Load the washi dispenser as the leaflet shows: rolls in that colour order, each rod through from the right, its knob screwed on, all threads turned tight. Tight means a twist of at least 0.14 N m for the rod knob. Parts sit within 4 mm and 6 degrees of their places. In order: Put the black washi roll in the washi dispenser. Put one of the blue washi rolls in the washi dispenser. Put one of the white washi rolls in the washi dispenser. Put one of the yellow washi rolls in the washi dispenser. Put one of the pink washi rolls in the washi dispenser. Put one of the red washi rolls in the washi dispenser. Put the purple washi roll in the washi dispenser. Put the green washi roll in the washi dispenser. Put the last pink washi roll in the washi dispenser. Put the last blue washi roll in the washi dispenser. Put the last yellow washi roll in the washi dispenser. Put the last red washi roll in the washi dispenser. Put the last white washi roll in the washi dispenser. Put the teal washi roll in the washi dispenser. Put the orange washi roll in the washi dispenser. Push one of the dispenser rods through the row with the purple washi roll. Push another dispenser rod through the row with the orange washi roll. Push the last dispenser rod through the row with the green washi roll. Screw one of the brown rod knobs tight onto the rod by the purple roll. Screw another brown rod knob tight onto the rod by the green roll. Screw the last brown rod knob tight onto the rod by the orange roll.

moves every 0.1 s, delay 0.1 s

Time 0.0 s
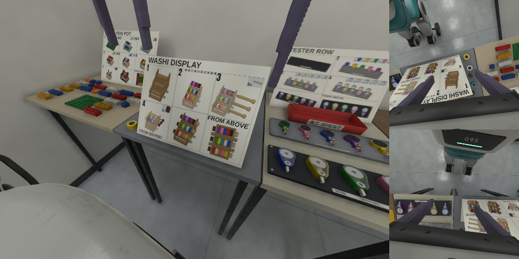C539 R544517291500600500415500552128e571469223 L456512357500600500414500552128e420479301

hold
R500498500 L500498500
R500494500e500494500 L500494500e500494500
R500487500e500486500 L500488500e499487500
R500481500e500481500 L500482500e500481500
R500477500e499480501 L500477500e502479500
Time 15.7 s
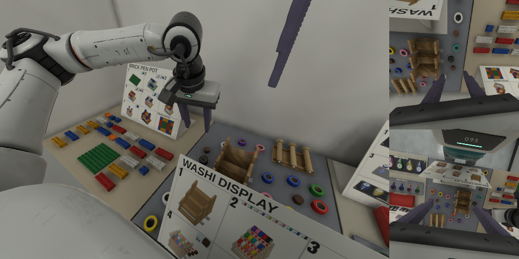C539 R544517291500600500415500552128e571470223 L503569339511595528407500536058e422515327

L501500499500500500500
L501504500501502499500
L503515503503508496500
L506529507505514493500
L508541510508520490500
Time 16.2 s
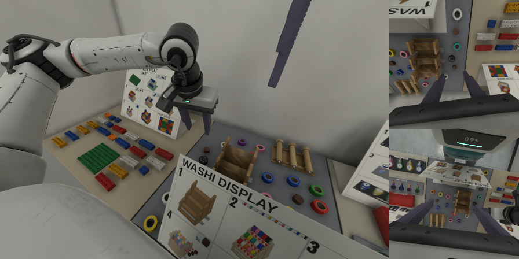C539 R544517291500600500415500552128e571470223 L504573340517594530410502544058e420517327

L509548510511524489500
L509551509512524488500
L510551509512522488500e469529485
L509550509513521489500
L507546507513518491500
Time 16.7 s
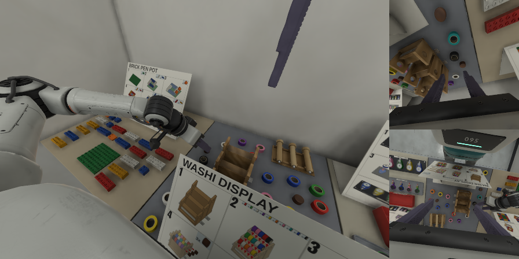C539 R544517291500600500415500552128e571470223 L510600345549581534437506577058e404534322

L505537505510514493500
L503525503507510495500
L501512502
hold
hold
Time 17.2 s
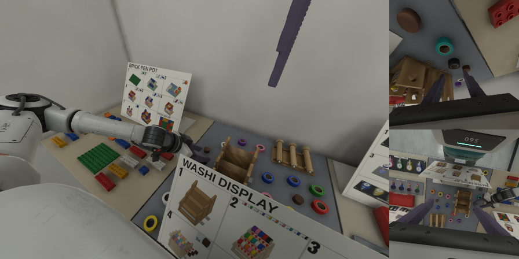C539 R544517291500600500415500552128e571470223 L512614347562571533453499589058e399542319

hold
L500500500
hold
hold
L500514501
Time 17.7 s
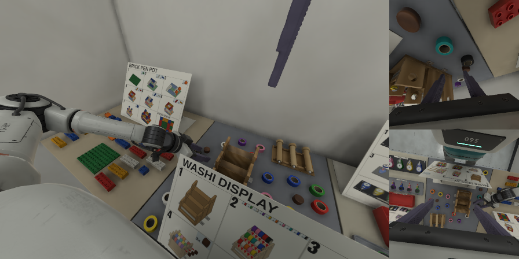C539 R544517291500600500415500552128e571470223 L512614347562571533453500588058e399542319

L500526502500500499500
L500526501
L500519500
L498517499498499501480
hold
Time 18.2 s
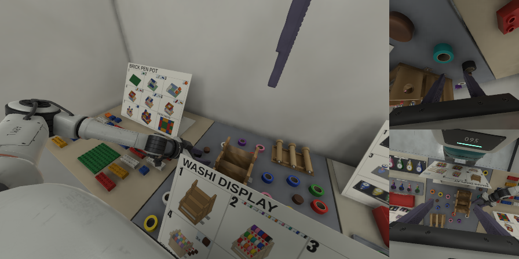C539 R544517291500600500415500552128e571470224 L513621348564568535454498589058e400546321

hold
hold
hold
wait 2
L497517496494500502500
hold
